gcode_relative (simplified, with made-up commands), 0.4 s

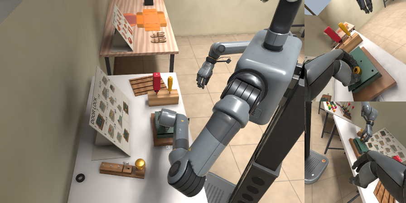R 336 -258 141, 1 1 -100, 18 98 1, 24, tips 17 26 124, 25 67 125, 6 67 125, -13 40 67. L 385 110 90, 3 -3 -100, -58 82 -4, 17, tips 16 -31 123, 25 -67 124, 6 -61 124, -14 -42 56. Base. Camera 22 803 1005, 40 -61 -69, -84 -54 -1

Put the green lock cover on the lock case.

T1 G91 G1 X0.0 Y0.0 Z0.0 A0.0 B0.0 C0.0 S24.6
T2 G91 G1 X0.0 Y0.4 Z-5.2 A0.0 B0.0 C0.0 S1.8
